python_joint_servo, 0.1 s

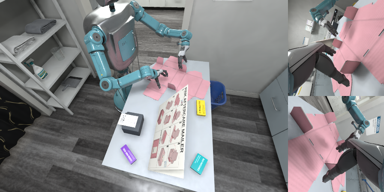R joints 39 30 -29 101 69 -72 -65, 515 -127 79, 41 12 -91, -5 99 11, 96, tips 15 -12 123, 21 105 125, 4 105 126. L joints 50 23 -31 77 78 -70 -80, 586 109 85, 40 -22 -89, 9 98 -20, 96, tips 15 12 123, 21 -106 124, 4 -106 125. Torso joints 331. Base. Camera 786 -758 833, -35 48 -81, 86 50 -8
right.servo_j([0.673, 0.529, -0.499, 1.764, 1.211, -1.256, -1.134])
right.gripper.move(0.096)
right.move_thumb(0.015, -0.012, 0.123)
right.move_index(0.021, 0.105, 0.125)
right.move_middle(0.004, 0.105, 0.126)
left.servo_j([0.876, 0.400, -0.540, 1.348, 1.363, -1.217, -1.390])
left.gripper.move(0.096)
left.move_thumb(0.015, 0.012, 0.123)
left.move_index(0.021, -0.106, 0.124)
left.move_middle(0.004, -0.106, 0.125)
torso.move(0.331)
base.move(0.000, 0.000, 0.000)

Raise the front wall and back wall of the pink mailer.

right.servo_j([0.688, 0.523, -0.504, 1.756, 1.203, -1.267, -1.115])
right.move_thumb(0.015, -0.005, 0.125)
right.move_index(0.021, 0.102, 0.126)
right.move_middle(0.004, 0.103, 0.126)
left.servo_j([0.872, 0.408, -0.545, 1.372, 1.354, -1.225, -1.366])
left.move_thumb(0.015, 0.010, 0.124)
left.move_index(0.021, -0.103, 0.125)
left.move_middle(0.004, -0.104, 0.125)
